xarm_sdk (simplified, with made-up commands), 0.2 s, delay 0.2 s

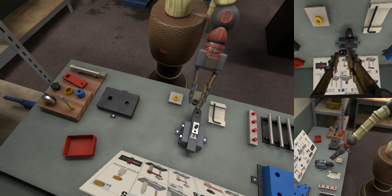R 608 301 134, 60 10 -79, -16 99 0, 24. Base. Camera 952 273 630, -45 -25 -86, -46 89 -1
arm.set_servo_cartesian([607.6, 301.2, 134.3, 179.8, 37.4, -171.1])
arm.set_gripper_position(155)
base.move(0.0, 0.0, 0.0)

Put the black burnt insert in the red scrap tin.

arm.set_servo_cartesian([676.1, 224.3, 139.9, 179.6, 34.5, -171.0])
arm.set_gripper_position(133)
